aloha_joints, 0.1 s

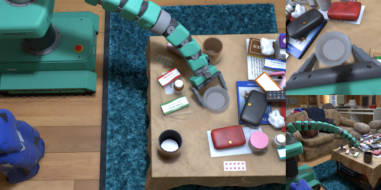R joints 24 31 -2 6 -52 10 -108, 813 -417 20, 43 -58 -69, -80 -60 0, 110. Torso joints 37. Camera 564 -1080 1633, -3 38 -92, 100 -1 -3
[0.426, 0.550, -0.043, 0.107, -0.911, 0.180, -1.877, 1.00, 0.037]

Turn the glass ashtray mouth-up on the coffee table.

[0.408, 0.540, -0.034, 0.122, -0.951, 0.173, -1.828, 1.00, 0.037]
